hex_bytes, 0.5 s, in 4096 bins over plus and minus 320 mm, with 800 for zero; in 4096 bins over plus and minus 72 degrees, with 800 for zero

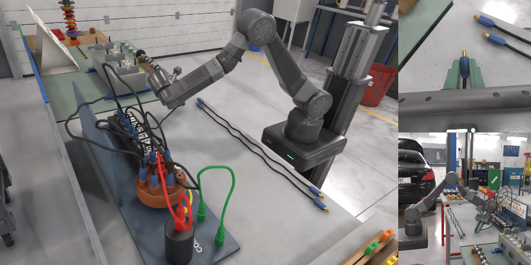R -47 551 1017, 27 69 67, 92 0 -38, 14. Base. Camera 590, 4 57 82, 100 -6 0

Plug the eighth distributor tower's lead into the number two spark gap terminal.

6B58BB4DB78444C8FAFF1800800800
